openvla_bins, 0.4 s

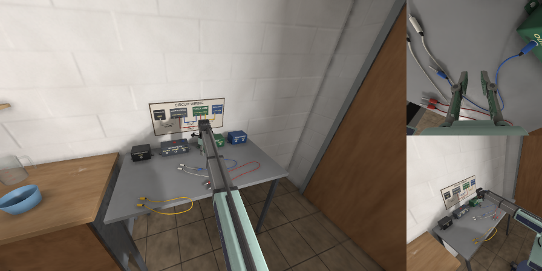R 1 125 1010, -1 87 50, 51 -42 75, 28. Base. Camera 1520, 0 -87 -49

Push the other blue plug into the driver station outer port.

115 151 93 127 57 89 73 128 128 128
